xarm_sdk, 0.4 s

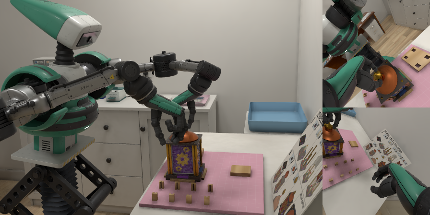R 465 -249 261, 0 1 -100, 86 51 1, 16, tips 15 31 125, 24 62 125, 6 63 126, -10 40 66, -22 39 60. L 437 90 201, 2 -1 -100, 98 -18 2, 13, tips 16 -27 124, 16 -67 125, 6 -45 63, -10 -42 57, -22 -42 51. Base. Camera 700 -1192 585, -25 94 -24, 97 25 -4
right.set_servo_cartesian([464.8, -248.5, 260.6, 179.6, -0.3, 120.9])
right.set_gripper_position(142)
right.move_thumb(15.1, 31.4, 124.9)
right.move_index(23.9, 62.2, 125.1)
right.move_middle(5.9, 62.5, 125.8)
right.move_ring(-10.1, 40.2, 65.7)
right.move_little(-21.6, 39.0, 59.8)
left.set_servo_cartesian([436.7, 90.0, 201.4, 179.1, 0.1, 79.5])
left.set_gripper_position(118)
left.move_thumb(15.6, -27.4, 124.5)
left.move_index(16.0, -66.8, 124.8)
left.move_middle(6.2, -44.6, 62.8)
left.move_ring(-9.8, -42.2, 56.6)
left.move_little(-21.7, -41.7, 51.1)
base.move(0.0, 0.0, 0.0)

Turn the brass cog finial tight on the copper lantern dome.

right.set_servo_cartesian([464.9, -247.6, 261.0, 179.6, -0.3, 120.9])
right.set_gripper_position(146)
right.move_thumb(15.1, 31.2, 124.9)
right.move_middle(5.8, 62.6, 125.8)
right.move_ring(-10.1, 40.2, 65.4)
right.move_little(-21.4, 39.0, 59.8)
left.set_servo_cartesian([437.1, 90.4, 201.9, 179.1, 0.1, 79.3])
left.set_gripper_position(3)
left.move_thumb(16.0, -30.7, 124.0)
left.move_index(16.0, -65.0, 124.3)
left.move_middle(6.2, -44.1, 63.4)
left.move_ring(-9.9, -41.9, 56.6)
left.move_little(-21.0, -41.0, 51.8)
base.move(-0.1, 0.1, 0.0)
